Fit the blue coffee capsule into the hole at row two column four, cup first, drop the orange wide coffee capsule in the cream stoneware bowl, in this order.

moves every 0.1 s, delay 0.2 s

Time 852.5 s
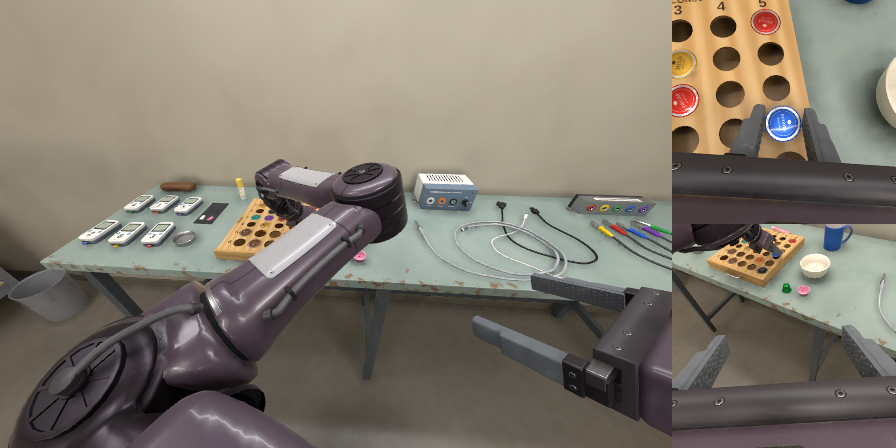C537 R551559288457550575587501549110e622566190 L477618408521577560595500468036e513542315

L495483507
L491486516
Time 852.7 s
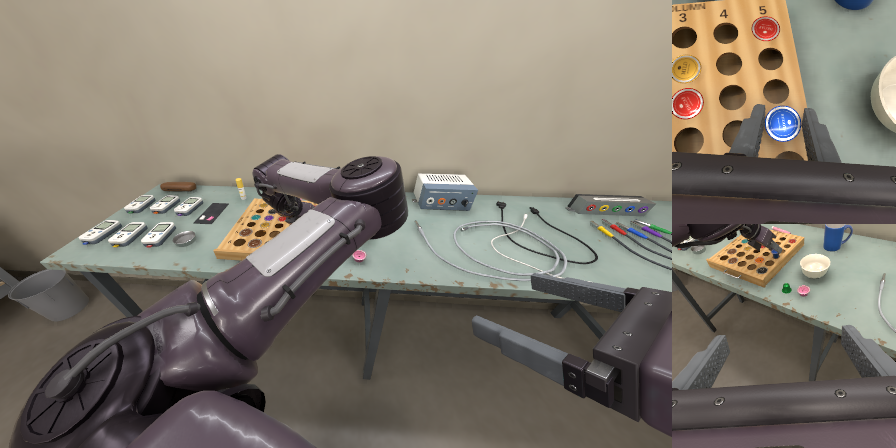C537 R551559288457550575587501549110e622566190 L477614408521577561595500468036e512539315

L487490525501501499500
L484495531
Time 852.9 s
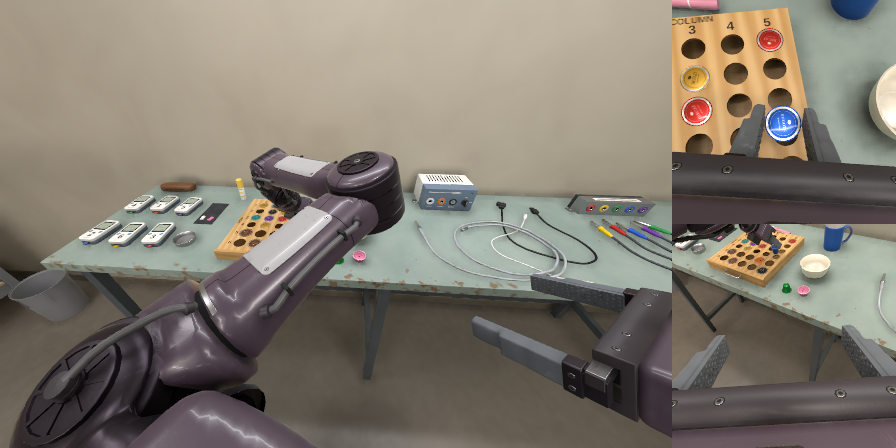C537 R551559288457550575587501549110e622566190 L475610412521577560595500468036e509538318

L483499531500501500500
L486500527
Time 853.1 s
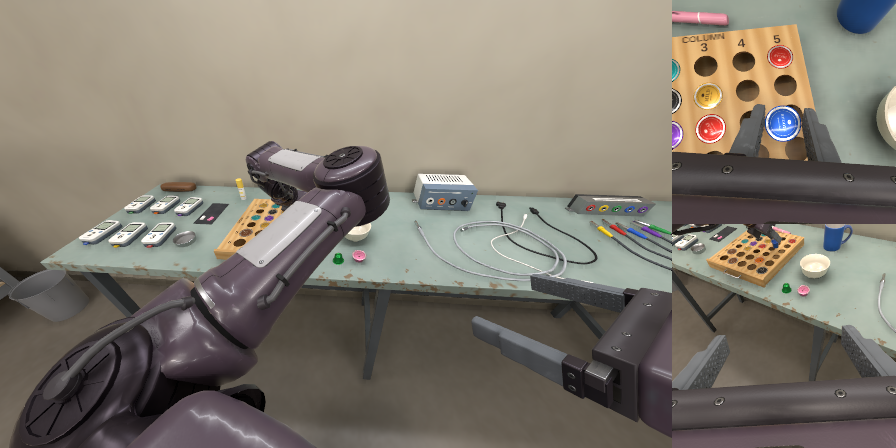C537 R551559288457550575587501549110e622566190 L472609419522577560594499467036e503538322

L489501522
L492504514501501500500
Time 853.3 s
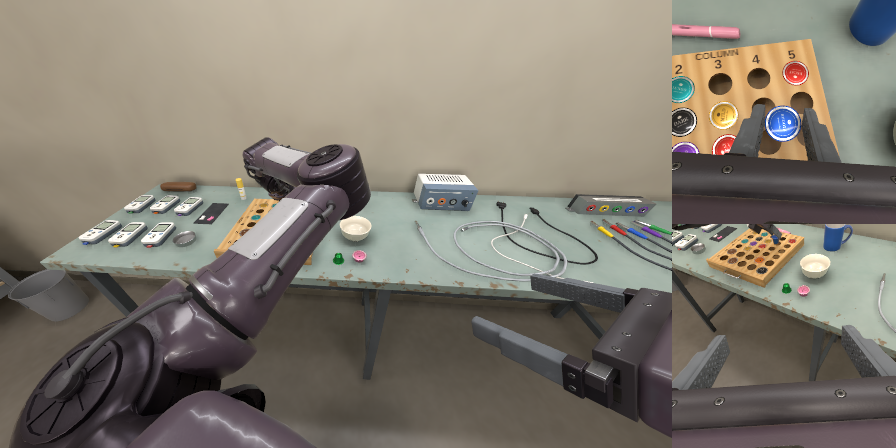C537 R551559288457550575587501549110e622566190 L469610425522577560594499466036e498539326

L495505508
L498503503
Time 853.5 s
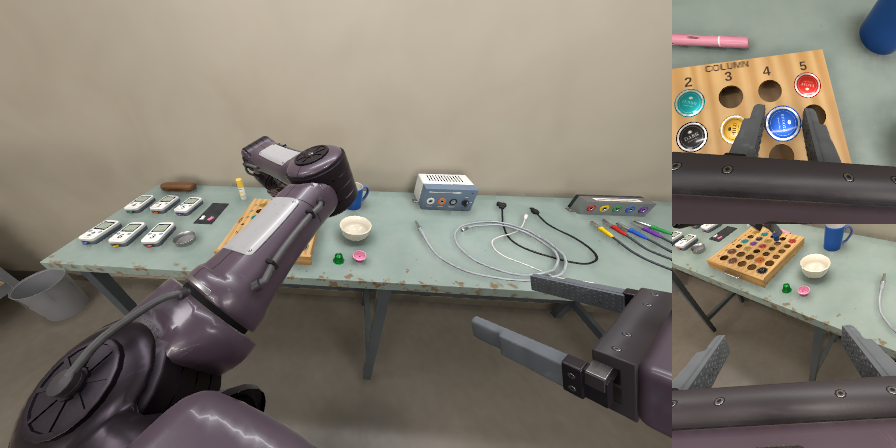C537 R551559288457550575587501549110e622566190 L467611429523577560594499465036e494541329

hold
hold
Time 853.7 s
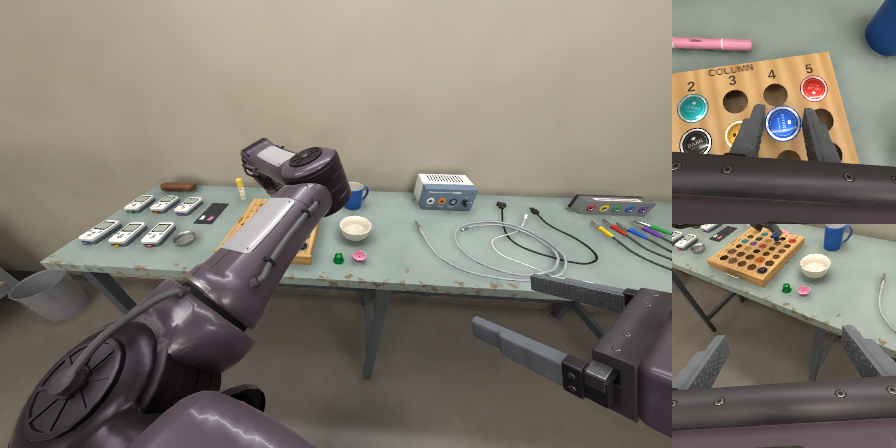C537 R551559288457550575587501549110e622566190 L466612430523577560594499465036e493542330

hold
hold
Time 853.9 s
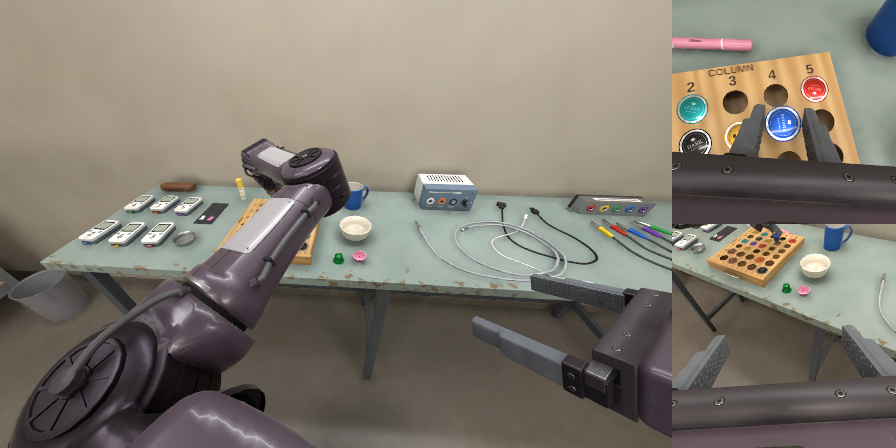C537 R551559288457550575587501549110e622566190 L466612430523577560594499465036e493542330

hold
hold
L501499498
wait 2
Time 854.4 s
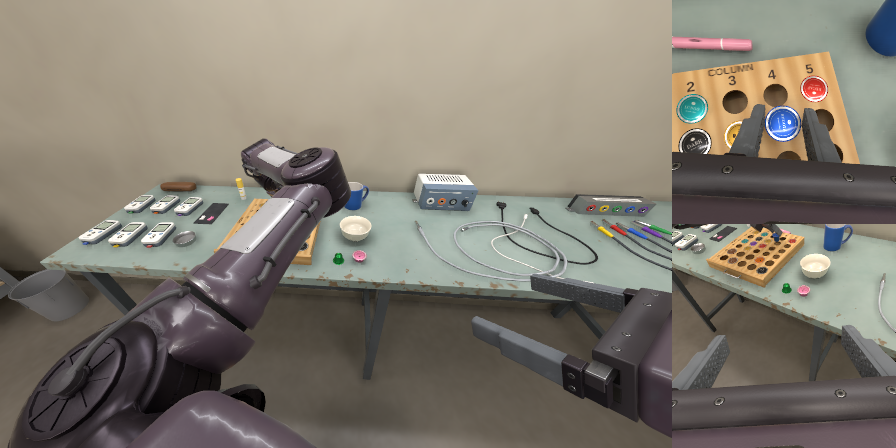C537 R551559288457550575587501549110e622566190 L467612430523577560594499465036e493542330

hold
L500502499
L500506500
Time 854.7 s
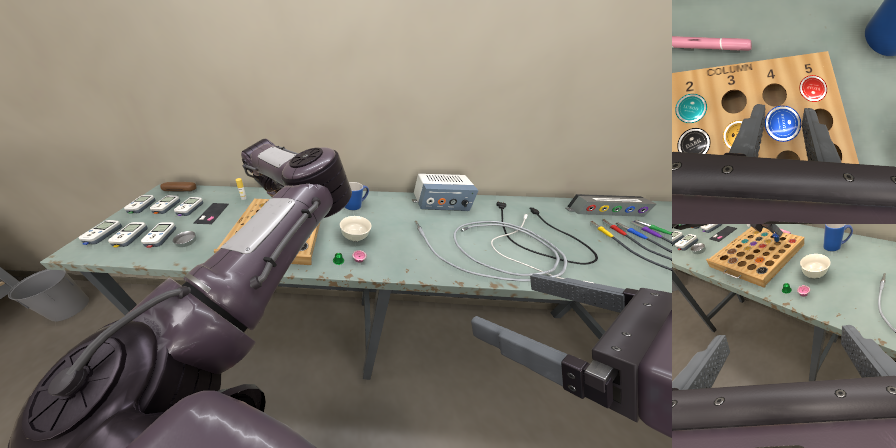C537 R551559288457550575587501549110e622566190 L467612430523577560594499465036e494542330

L500509499
L499509499
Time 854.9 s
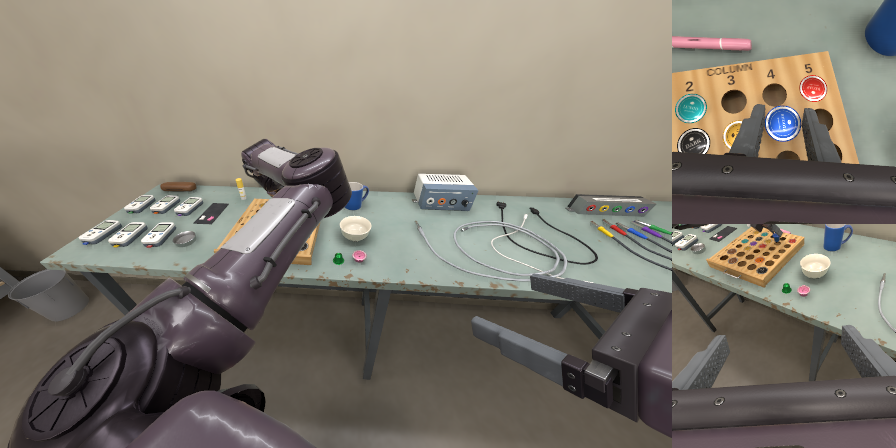C537 R551559288457550575587501549110e622566190 L467613430523577560594499465036e493542330

L499509499
L499510498
